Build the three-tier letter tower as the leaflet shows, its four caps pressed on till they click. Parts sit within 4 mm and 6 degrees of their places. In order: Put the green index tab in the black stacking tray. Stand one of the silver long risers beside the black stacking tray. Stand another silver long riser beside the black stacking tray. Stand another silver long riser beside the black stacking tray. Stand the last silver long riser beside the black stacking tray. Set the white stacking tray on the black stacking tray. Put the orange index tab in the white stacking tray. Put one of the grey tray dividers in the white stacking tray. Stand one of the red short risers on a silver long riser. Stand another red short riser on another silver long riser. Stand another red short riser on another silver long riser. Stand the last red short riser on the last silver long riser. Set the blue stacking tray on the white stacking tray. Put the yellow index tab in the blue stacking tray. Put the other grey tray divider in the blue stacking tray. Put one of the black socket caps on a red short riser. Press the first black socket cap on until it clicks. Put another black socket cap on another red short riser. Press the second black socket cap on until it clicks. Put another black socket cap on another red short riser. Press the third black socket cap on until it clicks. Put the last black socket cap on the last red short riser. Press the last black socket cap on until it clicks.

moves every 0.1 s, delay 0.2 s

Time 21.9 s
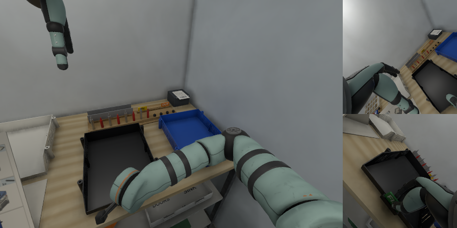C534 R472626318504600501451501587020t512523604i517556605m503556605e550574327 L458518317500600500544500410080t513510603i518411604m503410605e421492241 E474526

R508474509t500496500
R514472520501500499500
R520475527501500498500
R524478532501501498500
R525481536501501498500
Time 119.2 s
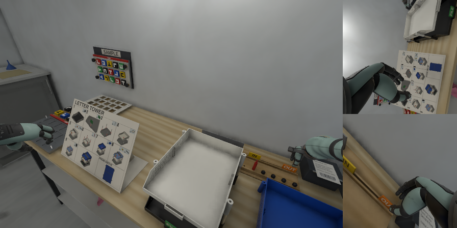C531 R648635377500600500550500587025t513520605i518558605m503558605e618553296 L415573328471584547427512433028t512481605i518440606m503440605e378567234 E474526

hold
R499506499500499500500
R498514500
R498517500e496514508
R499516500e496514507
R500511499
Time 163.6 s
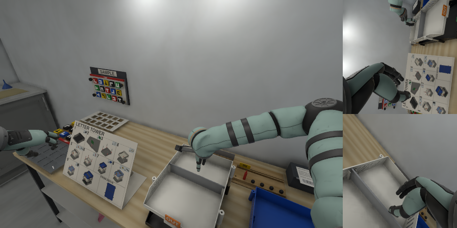C528 R535617365498600492536508593030t513518605i518560605m503561605e592541322 L412575334471584547427512433028t512481605i518440606m503440605e376561237 E474526

R530476501502483497500
R529476500502483498500
R528476500502484498500
R523481498501487498500
R515486498501491499500
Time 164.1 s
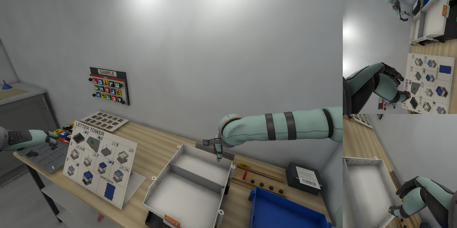C528 R551605367504600497504503600030t513518605i518560605m503561605e608536306 L412575334471584547427512433028t512481605i518440606m503440605e376561237 E474526

R508492499501495499500
hold
R500499499500500500500
hold
hold
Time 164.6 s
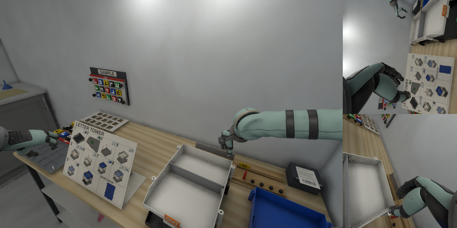C528 R556601367506600498495502600030t513518605i518560605m503561605e612535301 L412575334471584547427512433028t512481605i518440606m503440605e376561237 E474526

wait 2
B500499503
R499498499 B498496513
B496491527
B495486541
B494483553
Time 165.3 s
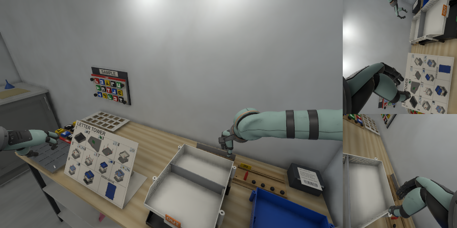C528 R556601367506600498496502600030t513518605i518560605m503561605e612535302 L412575334471584547427512433028t512481605i518440606m503440605e377561235 E474526

B493480562
B492478568
B492476572
B492476573
B492477571
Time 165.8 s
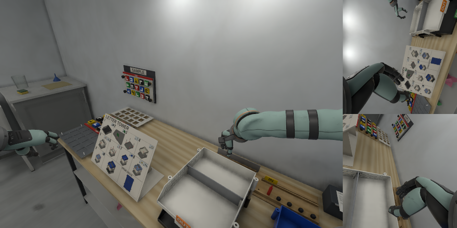C528 R555601367506600498496502600030t513518605i518560605m503561605e611535301 L412575334471584547427512433028t512481605i518440606m503440605e376561237 E474526

B493479565
B494481557
B495485546
B496490533
B497494520
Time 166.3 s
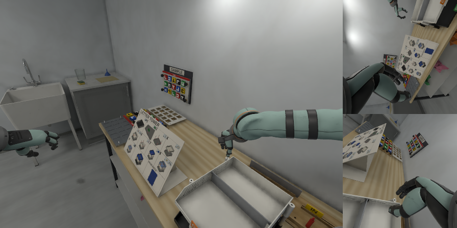C528 R555601367506600498496502600030t513518605i518560605m503561605e610535303 L412575334471584547427512433028t512481605i518440606m503440605e376561235 E474526

hold
hold
hold
hold
hold
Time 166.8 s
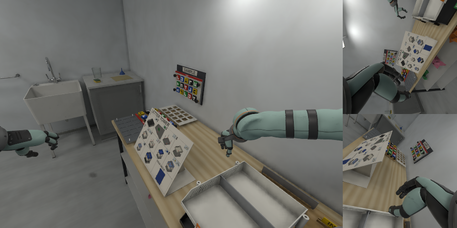C528 R555601367506600498495502600030t513518605i518560605m503561605e612535301 L412575334471584547427512433028t512481605i518440606m503440605e376561237 E474526

hold
hold
hold
hold
hold
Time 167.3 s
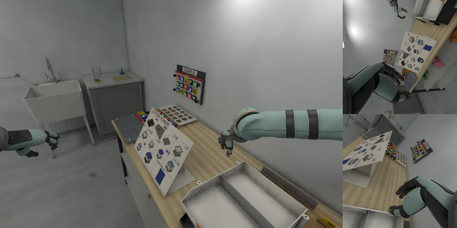C528 R555601367506600498496502600030t513518605i518560605m503561605e611535301 L412575334471584547427512433028t512481605i518440606m503440605e376561237 E474526

hold
Re502506501
hold
hold
Re502508501
hold
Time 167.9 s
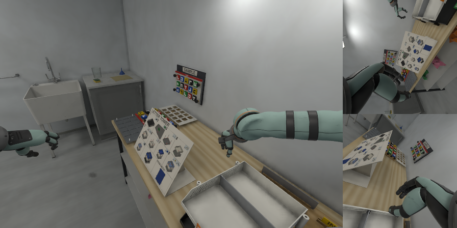C528 R556601367506600498496502600030t513518605i518560605m503561605e612536301 L412575334471584547427512433028t512481605i518440606m503440605e376561237 E474526

Re501507501
Re502510501
Re503513501
Re503513501
Re503516501
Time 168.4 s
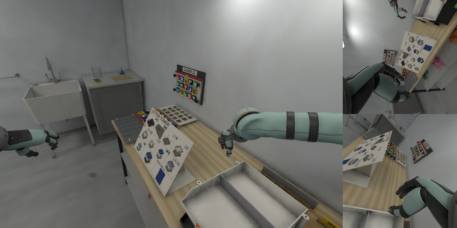C528 R556601367506600498496502600030t513518605i518560605m503561605e613541301 L412575334471584547427512433028t512481605i518440606m503440605e376561237 E474526

Re504523501
Re504532502
R499498499e503538503
R500498499e502532502
Re500515501
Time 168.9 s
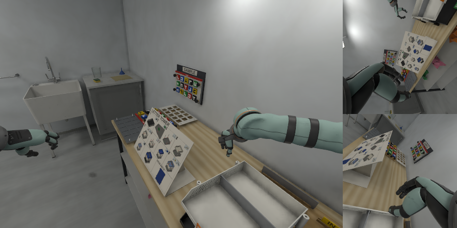C528 R555601367505600498496502600030t513518605i518560605m503561605e616555301 L412575334471584547427512433028t512481605i518440606m503440605e376561237 E474526

hold
hold
hold
R508502504500496499500
R518506510501492498500
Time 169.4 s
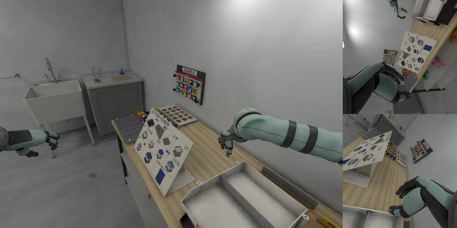C528 R555601367506600498496502600030t513518605i518560605m503561605e616558301 L412575334471584547427512433028t512481605i518440606m503440605e376561237 E474526

R529510516501488498500e507511489
R536513521501485498500e507519488
R540514522501483498500e505521490
R541514521502483497500e503520492
R541517518502483497500e500522496
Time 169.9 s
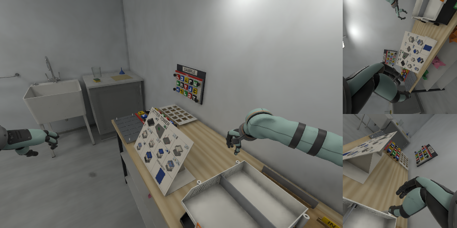C528 R569606376509600500475502597030t513518605i518560605m503561605e619564295 L412574334471584547427512433028t512481605i518440606m503440605e376561237 E474526

R541517516502483496500e498523497
R540519514503483496500
R540523510503483497500
R539526504502482497500
R536529498502482497500
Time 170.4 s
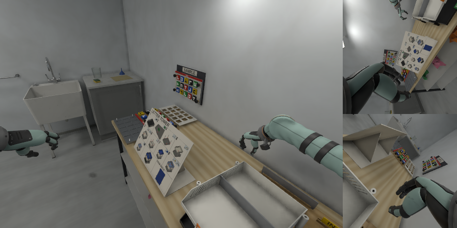C528 R592618386512599507446501584030t513518605i518560605m503561605e618578294 L412575334471584547427512433028t512481605i518440606m503440605e376561237 E474526

R530533489503483497500
R523535481503483497500
R514535473503483497500
R507533470503484498500
R502526473502487499500
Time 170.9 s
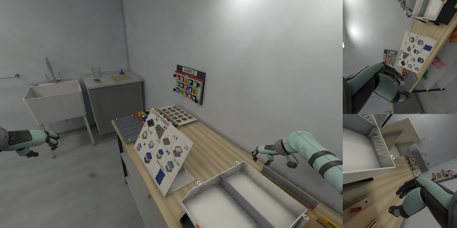C528 R609636382512598515421500562030t513518605i518560605m503561605e615590289 L412575334471584547427512433028t512481605i518440606m503440605e376561237 E474526

R499517480501491499500
R498507489500495499500
hold
hold
hold
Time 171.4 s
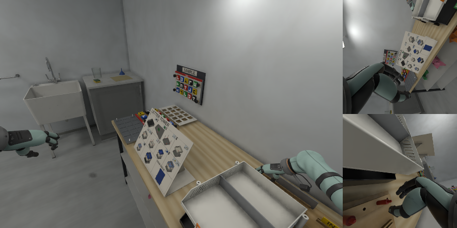C528 R609647372510597520411500546030t513518605i518560605m503561605e616595284 L412575334471584547427512433028t512481605i518440606m503440605e376561237 E474526

hold
hold
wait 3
R498499499
hold
hold
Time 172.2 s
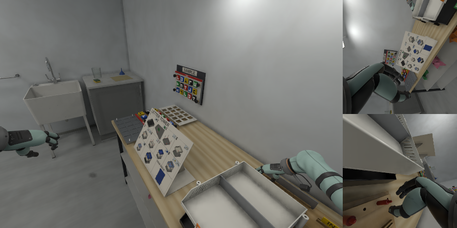C528 R609647372510597520411500547030t513518605i518560605m503561605e616595284 L412575334471584547427512433028t512481605i518440606m503440605e376561237 E474526

hold
R499509500
R498520502
R498523502
R498521500
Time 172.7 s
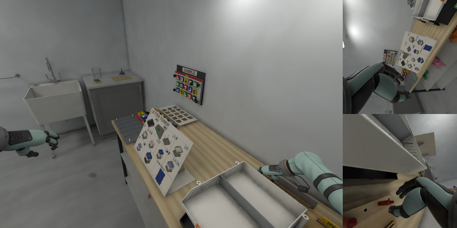C528 R609652373510597520411500546030t513518605i518560605m503561605e613597285 L412575334471584547427512433028t512481605i518440606m503440605e376561237 E474526

R499515499
R499508499
R500502498
R500499498
hold
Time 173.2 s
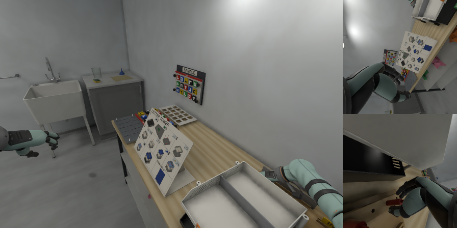C528 R608660373510597520411500546030t513518605i518560605m503561605e610601287 L412575334471584547427512433028t512481605i518440606m503440605e376561237 E474526

hold
R500498499
R501498499
hold
R500498499
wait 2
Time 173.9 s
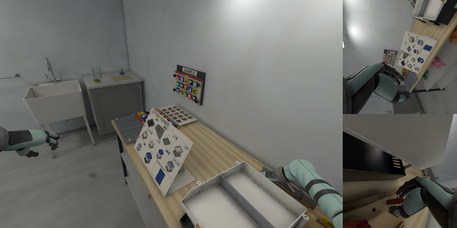C528 R609660373510597520411500546030t513518605i518560605m503561605e610601287 L412575334471584547427512433028t512481605i518440606m503440605e376561237 E474526

Rt501512500i500491501m500488500
Rm500490501
Ri500490500m500489500
Rm500493499
Rm500495499
Ri500498499m500495498
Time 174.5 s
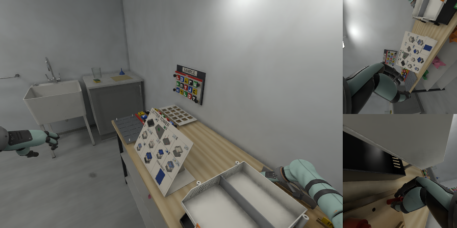C528 R609660373510597520411500547008t514528605i518550606m503549606e610601287 L412575334471584547427512433028t512481605i518440606m503440605e376561237 E474526

Rt500503499i500498499m500494498
Rt500505498i500497499m500493498
Rt499507497
Rt499508497m501494497
Rt499510497i500499500m502495497
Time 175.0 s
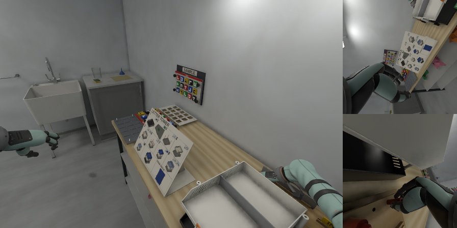C528 R609660373510597520411500547006t514528605i518548605m503545606e610601287 L412575334471584547427512433028t512481605i518440606m503440605e376561237 E474526

hold
R500497499
R500491499t497501500i500500499m498500499
R499485499t496501501m497500499
R499481498i499499499
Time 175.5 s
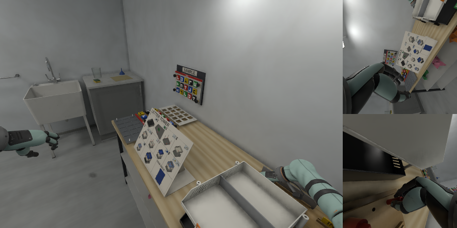C528 R609659373510597520411500547006t515529604i518549605m504546606e611601287 L412575334471584547427512433028t512481605i518440606m503440605e376561237 E474526

R500478499t497504500i499498500m498498498
R501475501500498500500t498505499i499499501m500496498
R502470503500497500500t499507497i500499501m502495498
R502460505500496500500
R501450507500494500500
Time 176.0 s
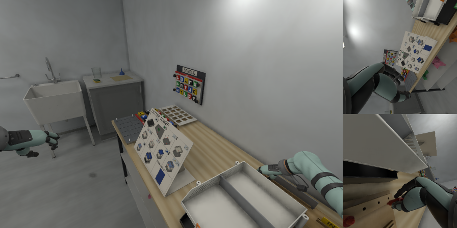C528 R609647374510597520410500545006t511529605i517549606m501547605e614595286 L412575334471584547427512433028t512481605i518440606m503440605e376561237 E474526

R495447505500494500500t500501499i501499499m502498500
R487447502500494500500t500502499i501501499m502496500
R477451498500493500500i501503499m502495500
R468457494500493501500t501505499i500502499m501493498
R461466489500494501500t501507499i499500500m500493497
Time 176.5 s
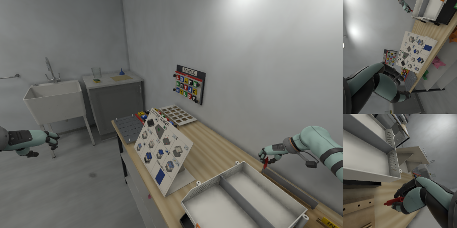C528 R604620376509597521406501534008t511528604i518550605m505547607e619581289 L412575334471584547427512433028t512481605i518440606m503440605e375561237 E474526

R455474486500494501500t501509498i499498500m499493494
R452482484500493500500
R450488483500493501500
R449493482500494501500t499501499i500498500m499503501
R449497481500494501500t498500500i500495500m498507505
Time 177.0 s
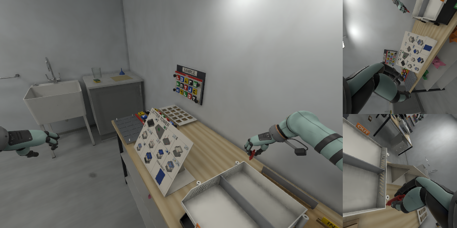C528 R580608369506597523403501522004t513530605i518551605m504542603e621575288 L412575334471584547427512433028t512481605i518440606m503440605e376561237 E474526

R449501480500493501500i500492499m497508505
R449503480500493501500i499491498m498507504
R449505481499493501500t501503499i499491497m500499500
R449506481500493501500t502506498i499494497m502496498
R450508481500494502500
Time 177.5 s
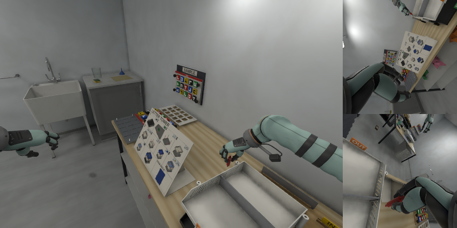C528 R553609360504597522401502511009t510527605i518547606m502551608e619575293 L412575334471584547427512433028t512481605i518440606m503440605e376561237 E474526

R452509482500494502500
R461508486500495501500e484516517
R471505490500496501500
R484502494
hold
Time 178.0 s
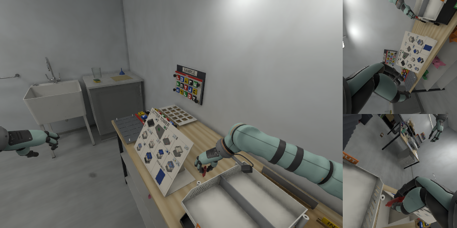C528 R530614352501597522400501501007t510527605i517547605m503547606e612580302 L412575334471584547427512433028t512481605i518440606m503440605e376561237 E474526

hold
R500499498
hold
hold
hold
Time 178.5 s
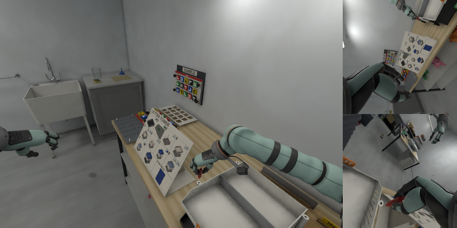C528 R529614351500597523400500500007t510527605i517547605m503547606e611581303 L412575334471584547427512433028t512481605i518440606m503440605e376561237 E474526

R501499499497500501500
R501500498493500501500
R501501498491500501500
R501502498491500502500
R501503499494500501500
R501503499496500500500
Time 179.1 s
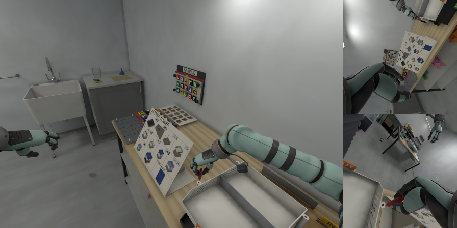C528 R529615351499599512400499500007t510527605i517547605m503547606e610580304 L412575334471584547427512433028t512481605i518440606m503440605e376561237 E474526

hold
hold
hold
hold
hold
hold
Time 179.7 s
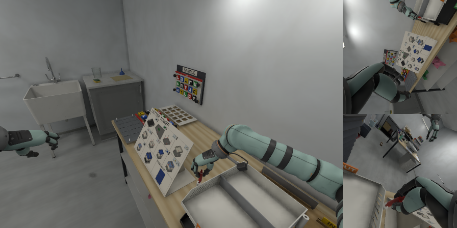C528 R530616350498600507400498500007t510527605i517547605m503547606e610581304 L412575334471584547427512433028t512481605i518440606m503440605e376561237 E474526

R499499500
R498500500
R498500500
R499501500
R499501500
R499501499
R500501499
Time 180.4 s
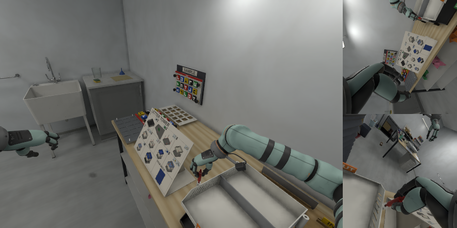C528 R529617351498600507400498500007t510527605i517547605m503547606e609582305 L412575334471584547427512433028t512481605i518440606m503440605e376561237 E474526

R501501499499500501500
R500501499
hold
R500499498
hold
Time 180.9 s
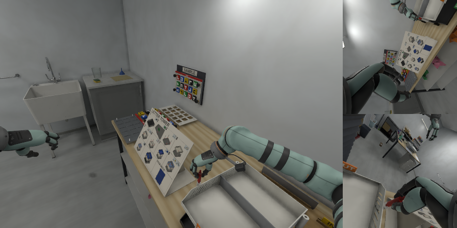C528 R529619351497600506400497500007t510527605i517547605m503547606e609583305 L412575334471584547427512433028t512481605i518440606m503440605e376561237 E474526

hold
R500501500498500499500
R500504501497499499500
R500505501497499500500
R500504500
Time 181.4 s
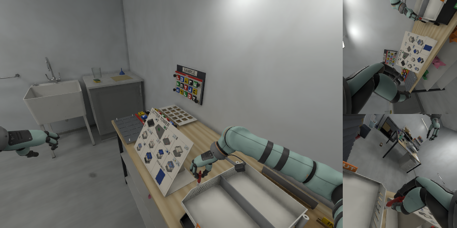C528 R529620352498600504400498500007t510527605i517547605m503547606e608583306 L412575334471584547427512433028t512481605i518440606m503440605e376561237 E474526

hold
R501500498
hold
hold
R500499499t501502500i500502500m500499499
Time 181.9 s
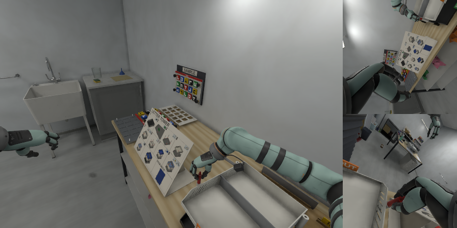C528 R529621352498600502400498500007t510527605i517547605m503547606e607584306 L412575334471584547427512433028t512481605i518440606m503440605e376561237 E474526

R500498499t500501500i500501500m500499500
R500497499t500499500m500501500
Rt500499500m500502500
R500497499t500498500i500501500m500503500
R500496499t500497500i500502500m500503500
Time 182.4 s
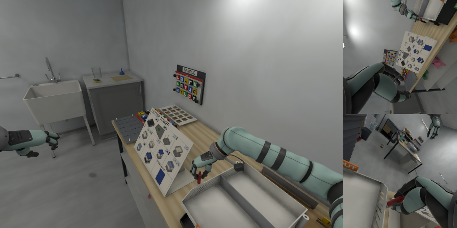C528 R529621352498600502400498500009t510526605i517549605m503547606e607583306 L412575334471584547427512433028t512481605i518440606m503440605e376561237 E474526

R500494498t501495500i500506500m500507500
R500492498t502491499i500510500m500512499
R500485499t502494500
R501477499t501497500
R505469498t501500500i500503500m500502500
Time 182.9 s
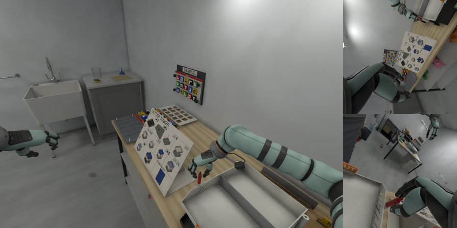C528 R529617352498600502400498500027t512518604i517558605m503559605e608581306 L412575334471584547427512433028t512481605i518440606m503440605e376561237 E474526

R511464496
R524465495
R537469495500501500500e519474481
R546476496500503500500e521482473
R550484497501504500500e519490471
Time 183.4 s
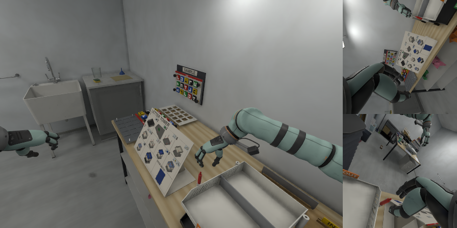C528 R540600351498600502400498500030t513518604i517561605m503561605e615567301 L412575334471584547427512433028t512481605i518440606m503440605e376561237 E474526

R551492499502506499500e517499470
R551500500502507498500
R551505502503507498500
R550509503503507498500
R550513503502508498500
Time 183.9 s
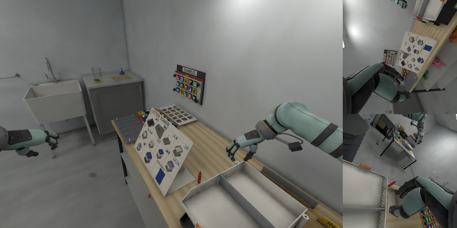C528 R567597351498600507401497511030t513518604i517561605m503561605e623569286 L412575334471584547427512433028t512481605i518440606m503440605e376561237 E474526

R549517503502508498500
R548520503503507498500
R547523503503507498500
R545526503503508498500
R543529502503508497500
